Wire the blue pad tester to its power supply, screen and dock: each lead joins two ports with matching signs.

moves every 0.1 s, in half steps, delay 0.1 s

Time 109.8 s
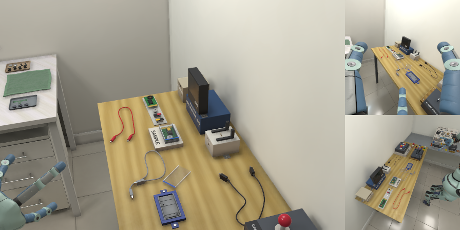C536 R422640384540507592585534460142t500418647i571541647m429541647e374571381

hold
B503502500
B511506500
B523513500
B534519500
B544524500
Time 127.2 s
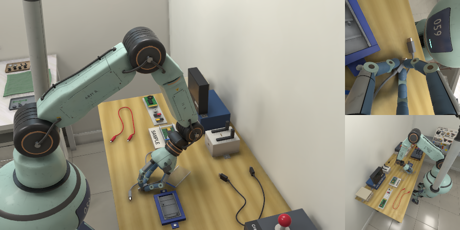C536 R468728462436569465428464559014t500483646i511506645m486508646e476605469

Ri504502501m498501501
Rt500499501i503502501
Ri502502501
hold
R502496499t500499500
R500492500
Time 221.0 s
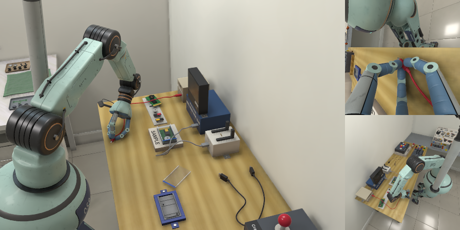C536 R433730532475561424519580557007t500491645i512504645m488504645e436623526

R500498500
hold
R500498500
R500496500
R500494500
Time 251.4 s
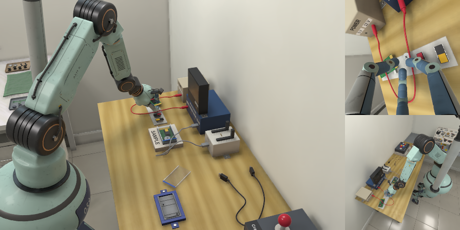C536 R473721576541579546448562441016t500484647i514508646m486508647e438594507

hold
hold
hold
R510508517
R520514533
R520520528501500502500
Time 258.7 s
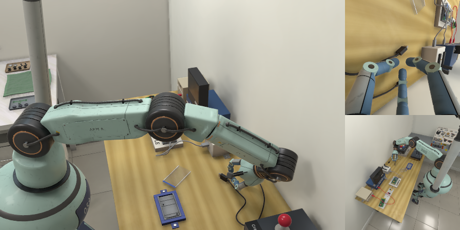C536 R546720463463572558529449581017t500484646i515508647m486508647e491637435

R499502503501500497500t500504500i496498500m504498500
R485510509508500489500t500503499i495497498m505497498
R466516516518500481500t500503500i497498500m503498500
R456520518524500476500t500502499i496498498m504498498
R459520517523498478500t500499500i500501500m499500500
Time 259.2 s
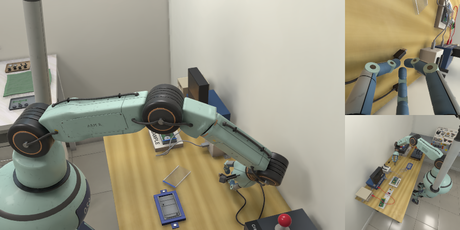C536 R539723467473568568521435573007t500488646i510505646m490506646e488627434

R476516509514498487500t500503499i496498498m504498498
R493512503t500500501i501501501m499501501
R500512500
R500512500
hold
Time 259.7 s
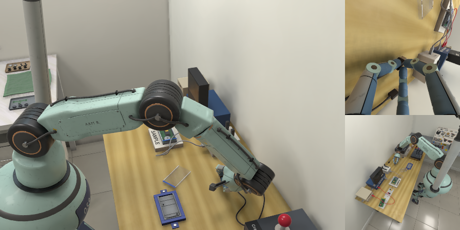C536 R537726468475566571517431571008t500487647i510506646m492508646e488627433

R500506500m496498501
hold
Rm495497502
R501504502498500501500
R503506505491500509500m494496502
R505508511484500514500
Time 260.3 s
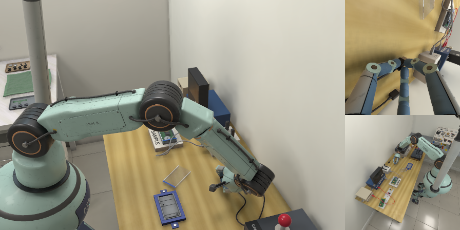C536 R537726468475567570518432571008t500487647i510506647m493510646e488627434

R509510514m493495502
R509510514495500504500t500498500i502501500m490496503
R505508511496500506500m490496502
R503508507493500508500t500496500i503502500m490495501
R503510507487500510500t500496500m491494500
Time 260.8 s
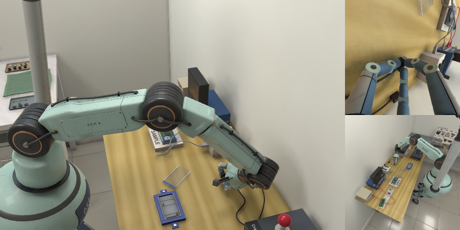C536 R539727470470570565523439576013t500487646i512507646m487511648e489630437

R503510507484500514500t500493501i504502500m491494500
R503510505482500517500t500492502m495494499
R503514505479500521500t500489502i504502500m496495498
R501512506480500523500t500492502m499496498
R498512505479500521500t500490502i503502500m499497498
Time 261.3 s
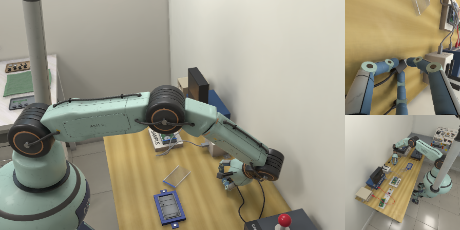C536 R540728471459574554530455584025t500482645i516509646m478509647e491638441

R496512502485500516500i502501500
R496512500491500509500t500494502i496498500m498500500
Rt500500501i495497498m503499499
R496508500t500504499i491495496m507496498
R496508500499500503500t500506498i489494494m510492496
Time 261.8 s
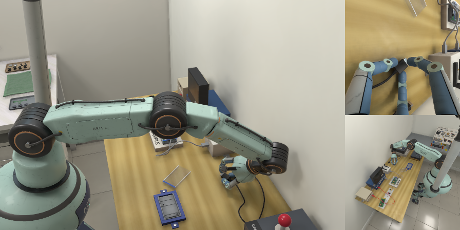C536 R539729471453575547534466588022t500482644i514508646m481512645e492642443

Ri492495496m509491496
Rm508490496
R497504504t500504499
Rm507489496
R499502503
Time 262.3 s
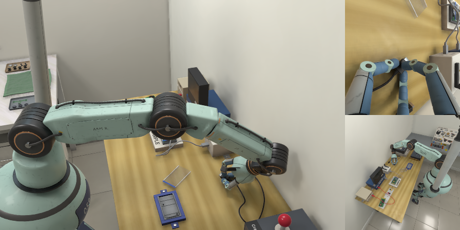C536 R539729471452574547534467588013t500484644i506503641m484512645e492642443

R497500499
R495494498
R494480496
R496470495t500504499i503502502m503492497
R498478496t500502500i506504504m500495499
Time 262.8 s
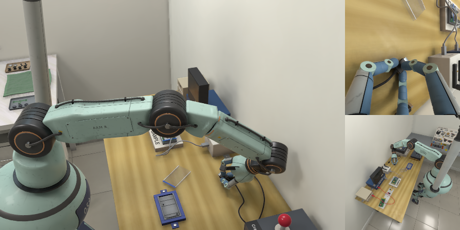C536 R538725470452574547534467588014t500482645i506503641m483510646e491637443

R497492499i506504503
hold
R500500500
R498498501
R490480502
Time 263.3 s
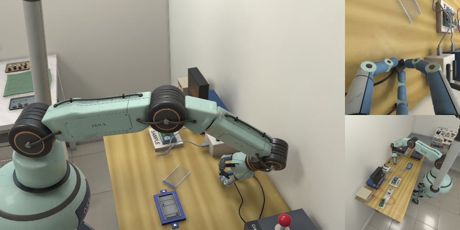C536 R538724470452574547534467588020t500481646i512507644m480509646e491636443

R479458507500502500500
R463436515496508502500
R449422524493516503500
R442426532485532505500t500504498i499499499m504496498
R441440539477548507500i497498499m506495498
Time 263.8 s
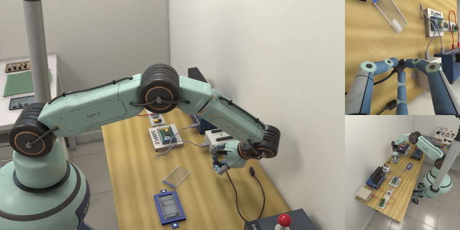C536 R529710474456576548543471585020t500481646i512507644m480509646e482610445

R440450541474556506500t500505497i496498498m507494496
R441452543477558502500t500506497i496498498m508493496
R441454548478558501500t500507497i496498498m509493495
R439460553480558500500i497498498m509492495
R440472570483558497500t500508497i497498499m510491495
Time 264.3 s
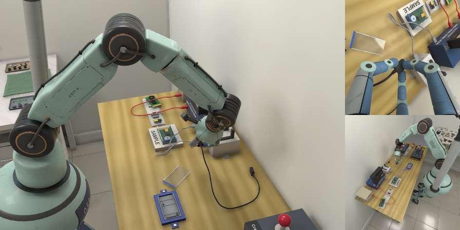C536 R513697487481586548582488556015t500482645i507504642m482510646e459581451

R443486582485558496500
R446496592489558496500
R447502595494558496500
R447504595499556494500
R450504596503554492500
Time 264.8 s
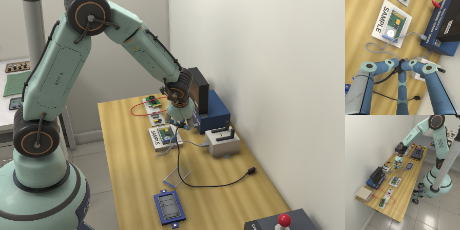C536 R499694510509591541599487506013t500483645i504503641m482510646e442570460

R462506597507556490500
R476512591509556491500
R494514562509544491500
R511508539508528494500m508489495
R517506527509520496500t501506498i502501501m506491496
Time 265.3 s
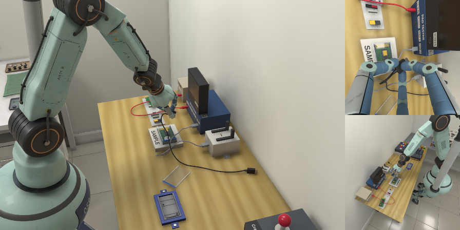C536 R493697531535587536590480461013t500483645i504503641m482510646e439572471

R518508525509518496500t500503499i505503503m503494498
R518510525508520494500t500502499i506504503m502496498
R523512531510524493500
R539522546515536491500
R552528555519542489500
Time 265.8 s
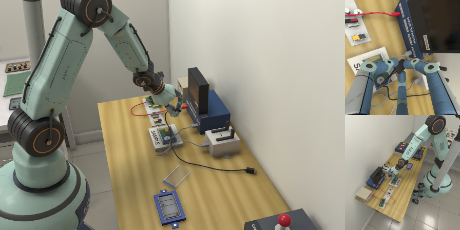C536 R499700538546581535579480442018t500482646i510506644m481510646e443577480

R553524544515530491500t500504499i499499500m505495498
R545514525508512494500t500505498i498498499m506494497
R524504509504504498500i497498499m508493497
R507500501t500504499i500500499m505495498
R500500500t500503499i502501501m503496499
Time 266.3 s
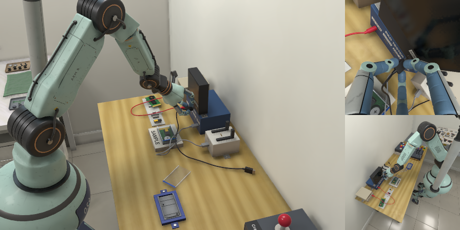C536 R510704546557576533566483426016t500482645i508505643m481510646e447584486

hold
R501500502498500496500
R504502503494500492500
R505502502491498491500
hold
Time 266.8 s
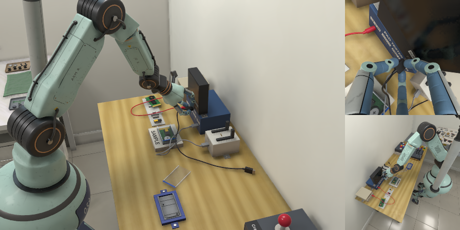C536 R510705547559574531565479427018t500482646i510506644m480510647e447585488

R502500499499500498500
hold
hold
R501496502499502498500
R503496501498502496500
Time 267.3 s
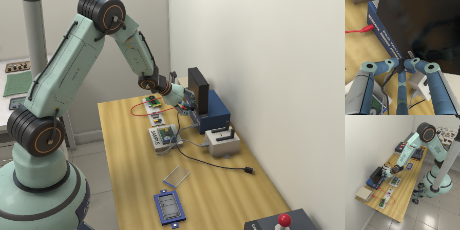C536 R511705546560574530565476428018t500482646i510506644m480510647e447585488

R504498500498500496500
R504500500
R504502500
R503502501
R503502501
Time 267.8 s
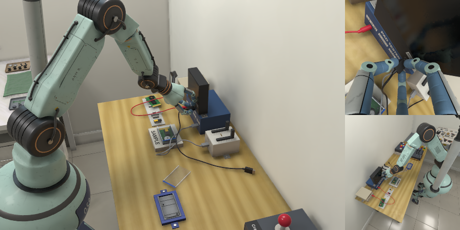C536 R512704547562573529564475428018t500482646i510506644m480510647e447585489

hold
hold
hold
R504500503i499499499m506495496
R506502504499500498500i498499499
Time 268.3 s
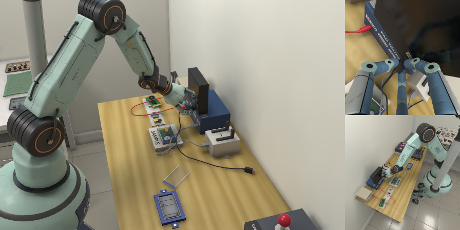C536 R512704547562573529564475428018t500482646i510506644m480509647e448585489

R508504503t500505498i497499499m509493496
R509506500t500507497i497499499m510492496
R511504499501500497500t500509497i497499499m512492495
R511500499t500510496i498498499m513491494
R512498503t500512495i498498499m514490493
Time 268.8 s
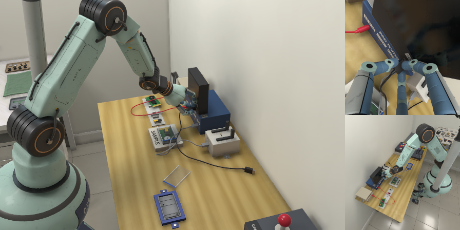C536 R513705547563572529564473428014t500482646i505503642m482509646e448586489

R513498505t500513494i494497496m515489492
R513500505501500497500i497498498
R515502504i499500500m515488491
Ri503502502
Ri500500499m515488492
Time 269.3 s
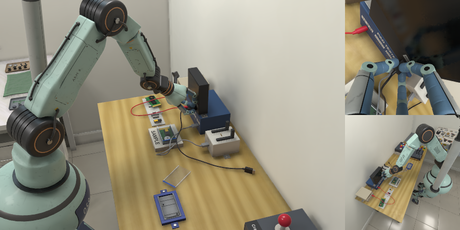C536 R514705547563571530564473428009t500483646i500500638m482509646e449587489

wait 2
R505500502
R500500500i501501501
R500502500
Rt500509496i500500501m511491494
Rt500503499i500499500m504496499
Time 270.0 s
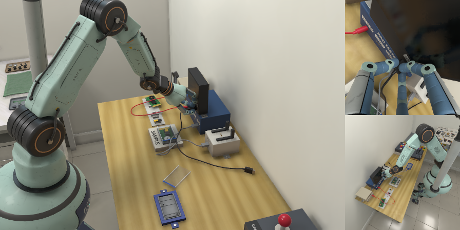C536 R514705547564571530564473428009t500483646i501501638m482509646e448586489

Rt500499500i500500499m499500500
Rt500497500i503501500m497501500
Rt500495500i504503501m496502500
Ri504502501
Rt500498500i504503501
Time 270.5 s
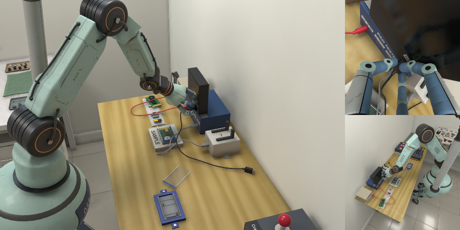C536 R514705547564571530563473428016t500479646i502501638m479511646e449587489

Rm501499500
Ri504503502
Ri505503502
R500498500
R496498500i505504503
R490496498i505504503
R477490493i504503503
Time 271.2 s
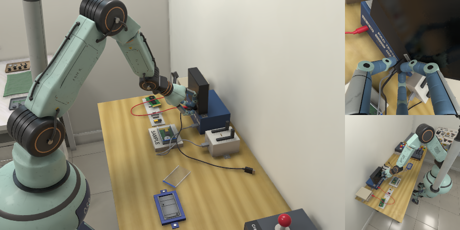C536 R513704547564571530563473428019t500477646i505503638m479511646e448586489

R464484490i501500501
R463482491t500499500i507503503m500501500
R470482492i509505504
R484490494i510506505
Rt500499501i508505504m500501500
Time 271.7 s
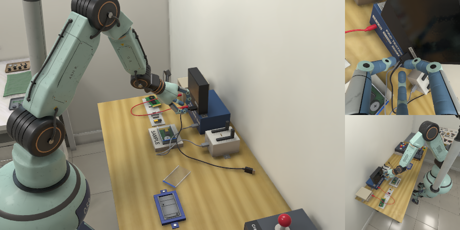C536 R505700545564571530563473428026t500477646i514508643m479511646e443581487

R498500501
Ri503502501
R499498498t500505500i497498501m504498500
R494490483500502500500t500506500i497498501
R489484461500506500500t500506500i496498500m504498500
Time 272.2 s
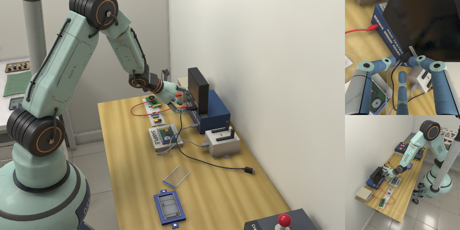C536 R505700544564571530563473428028t500478647i519511647m481511647e442580486

R496488429502514499500t500504500i496498500m504498500
R510498407504522500500t500504498i495497498m505497498
R520506396504526500500t500501500i498499500m502499500
R525510393503528501500
R531514397503528501500
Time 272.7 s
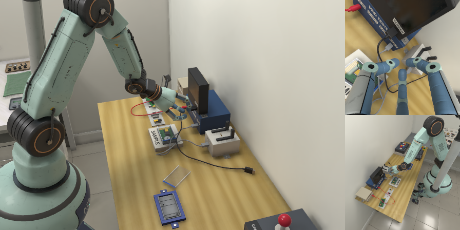C536 R506698522568570521550476417016t500484646i514508646m486508646e443576476

R538514403502528499500
R549518406502528499500
R558520411503528501500
R563520413503528501500
R565522417502528499500
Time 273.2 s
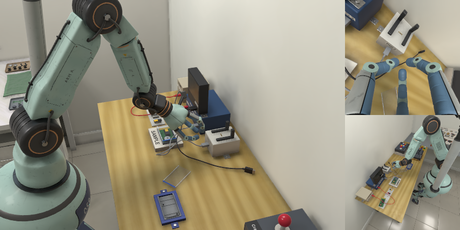C536 R519703496571570505528479406017t500483647i514509647m485509646e451579470

R572532431504528498500
R578542450504528500500
R586552471504528500500
R586556486502526499500
R572548493502522499500
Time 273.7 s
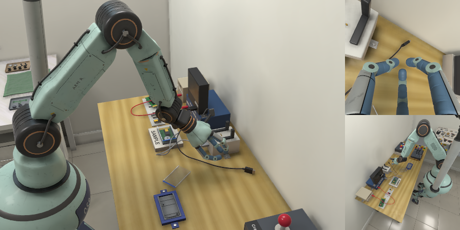C536 R540714481570571489503482402017t500483647i514509647m485509646e466592470

R549534497502516499500
R524518500
hold
hold
hold
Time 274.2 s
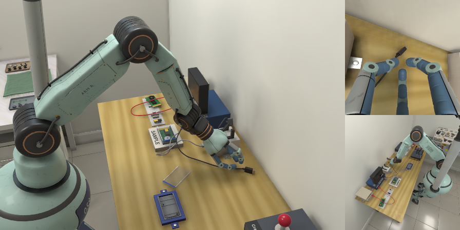C536 R549720480569570483493483402017t500483647i514509647m485509646e471598472

R520506495513500494500t500504500i496498500m504498500
R539514489527498487500t500504498i496497498m504497498
R545518483531496486500t500503500i497498500m503498500
R540518486529496486500t500504498i495497497m505497497
R523514493520498491500t500500501i500500501m501500501
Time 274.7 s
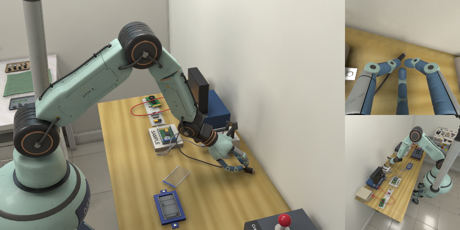C536 R557723478575566496494501400010t500487646i511506646m489506646e476603466

R508512498t500503499i495497498m504498498
R500510500t500498501i502501501m498502501
R499508498t500499500m499501501
R499504498t500499501
R500502500i501501501m499500501
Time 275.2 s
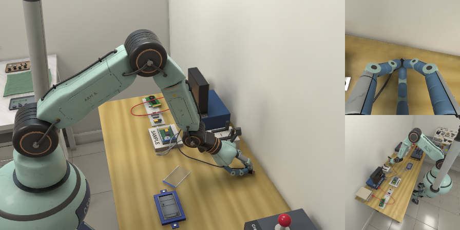C536 R559726478576564501495507400008t500488646i510506646m490506646e477606465

hold
hold
R504502503489500505500t500499500
R506504508482500508500
R507506515487500506500
R506508513495500503500t500496501i502501500m498501500
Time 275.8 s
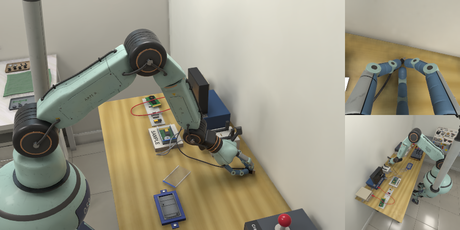C536 R559726479574567496495500400008t500489646i511507647m489506646e477606467

R504508509495500503500t500495501
R503508505491500504500t500494501i503502500m496502500
R504508505485500507500
R504508503481500511500t500496500i503502500m494502501
R502510504477500513500m494502501
